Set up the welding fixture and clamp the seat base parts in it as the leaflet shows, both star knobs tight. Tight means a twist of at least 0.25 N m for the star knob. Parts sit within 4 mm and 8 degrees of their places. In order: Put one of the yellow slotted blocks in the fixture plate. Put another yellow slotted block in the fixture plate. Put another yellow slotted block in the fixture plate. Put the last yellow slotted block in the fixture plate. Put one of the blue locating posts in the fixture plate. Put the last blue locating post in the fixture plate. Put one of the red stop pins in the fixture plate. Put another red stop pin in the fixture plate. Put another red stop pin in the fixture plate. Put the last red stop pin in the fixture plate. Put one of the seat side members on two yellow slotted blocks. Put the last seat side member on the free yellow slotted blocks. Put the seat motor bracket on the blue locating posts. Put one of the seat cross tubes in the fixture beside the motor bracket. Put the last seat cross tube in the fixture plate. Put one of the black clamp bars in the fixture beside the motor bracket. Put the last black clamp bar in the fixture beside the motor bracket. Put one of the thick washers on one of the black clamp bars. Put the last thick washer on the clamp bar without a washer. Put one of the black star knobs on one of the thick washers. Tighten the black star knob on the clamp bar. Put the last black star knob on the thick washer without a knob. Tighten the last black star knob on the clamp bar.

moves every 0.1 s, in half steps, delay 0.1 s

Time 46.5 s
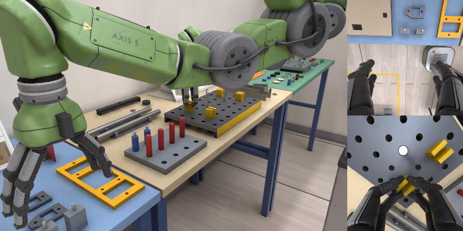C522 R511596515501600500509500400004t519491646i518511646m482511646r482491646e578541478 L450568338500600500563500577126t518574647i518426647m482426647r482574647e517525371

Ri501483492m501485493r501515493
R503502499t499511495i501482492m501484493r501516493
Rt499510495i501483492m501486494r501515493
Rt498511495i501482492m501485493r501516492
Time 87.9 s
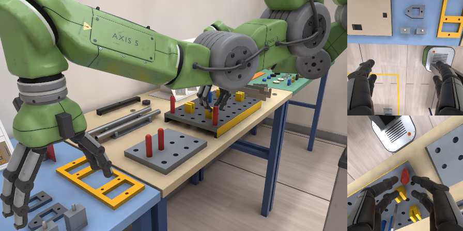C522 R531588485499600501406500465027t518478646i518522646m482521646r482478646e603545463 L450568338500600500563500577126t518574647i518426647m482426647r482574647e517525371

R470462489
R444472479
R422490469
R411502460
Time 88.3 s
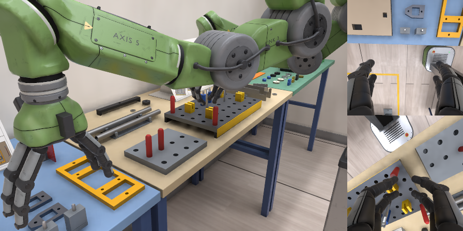C522 R522582482500600501406500465027t518478646i518522646m482521646r482478646e596542465 L450568338500600500563500577126t518574647i518426647m482426647r482574647e517525371

R408502452
R413502446
R420502440
R425502433
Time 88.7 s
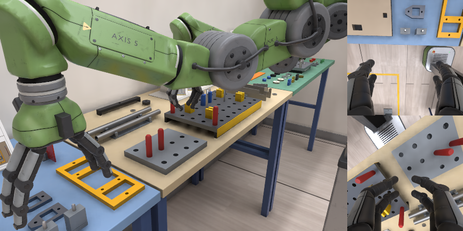C522 R502583471501600501406501465027t518478646i518522646m482521646r482478646e578540465 L449568338500600500564500577126t518574647i518426647m482426647r482574647e517525371

R427502428497500503500
R437502430
R448504435
R463510451
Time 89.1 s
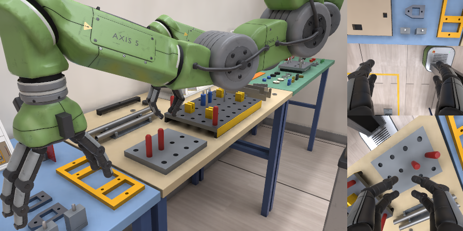C522 R487584455501600500406501465027t518478646i518522646m482521646r482478646e563537460 L450568338500600500563500577126t518574647i518426647m482426647r482574647e517525371

R482520472
R496524489499500502500
R503516499
R504508502
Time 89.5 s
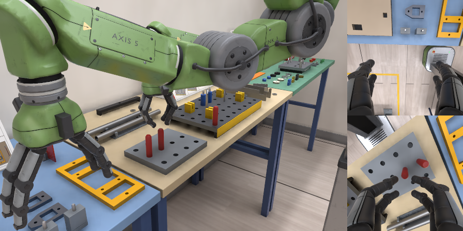C522 R482588450501600500406501465027t518478646i518522646m482521646r482478646e558536457 L450568338500600500563500577126t518574647i518426647m482426647r482574647e517525371

hold
hold
R503498499
hold
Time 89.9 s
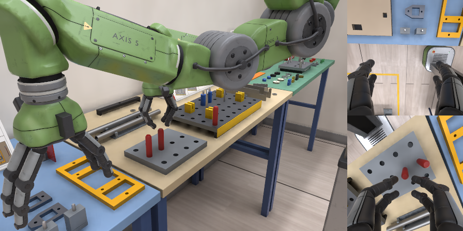C522 R482588450500600500406500465027t518478646i518522646m482521646r482478646e559536457 L450568338500600500563500577126t518574647i518426647m482426647r482574647e517525371

R503504499
R502518501
R502526501
R502526501
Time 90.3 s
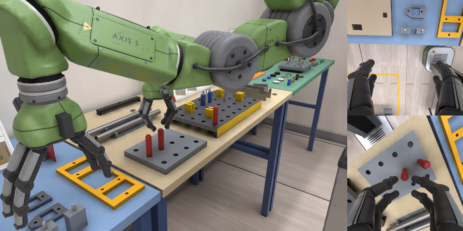C522 R482591450500600500406500465027t518478646i518522646m482521646r482478646e559537457 L450568338500600500563500577126t518574647i518426647m482426647r482574647e517525371

R504520500
hold
hold
R502498501
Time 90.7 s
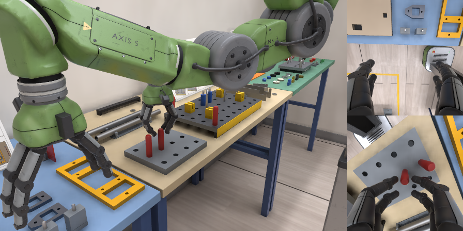C522 R482595450500600500406500465027t518478646i518522646m482521646r482478646e559538457 L450568338500600500563500577126t518574647i518426647m482426647r482574647e517525371

hold
Rt500505500i500496500m500496500r500504500
hold
Rt500505500i500496500m500496500r500504500
Rt500505500i500496500m500496500r500504500
Ri500496500m500496500r500504500
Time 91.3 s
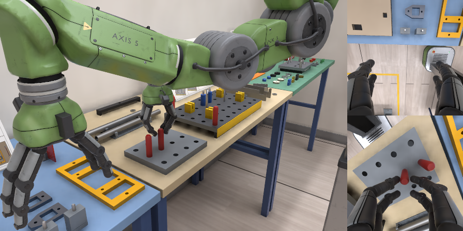C522 R482595450500600500406500465019t518483647i518518646m482518646r482482646e559538457 L450568338500600500563500577126t518574647i518426647m482426647r482574647e517525371

Rt501500500i500496500m500496500r500504500
Rt500503499i500496499m500497499r500503499
Rt500507497i500491496m500493497r500507497
Rt500511495i500488494m500490495r500510495
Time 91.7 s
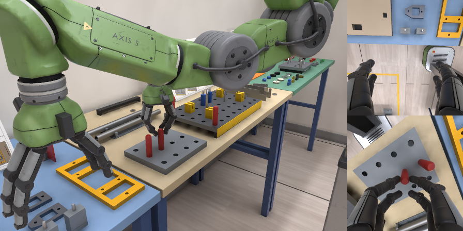C522 R482595450500600500406500465016t519484647i518516647m482514646r482486646e559538457 L450568338500600500563500577126t518574647i518426647m482426647r482574647e517525371

Rt500510496i500488495
Ri500487496m500494498r500506498
hold
hold
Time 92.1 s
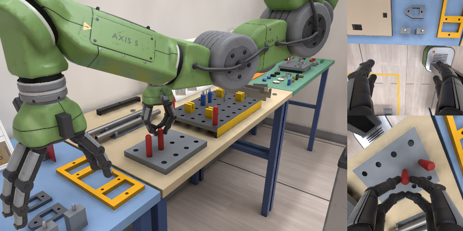C522 R482595450500600500406500465014t519486646i518516646m482506643r482493642e559538457 L450568338500600500563500577126t518574647i518426647m482426647r482574647e517525371

R502496501
hold
hold
hold
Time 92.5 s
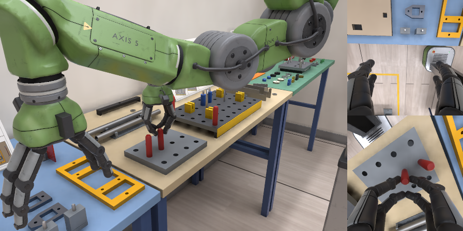C522 R482595450500600500406500465014t519485646i518515647m482506643r482493643e559538457 L450568338500600500563500577126t518574647i518426647m482426647r482574647e517525371

R504484500
R504470500
R503466499
R502464501
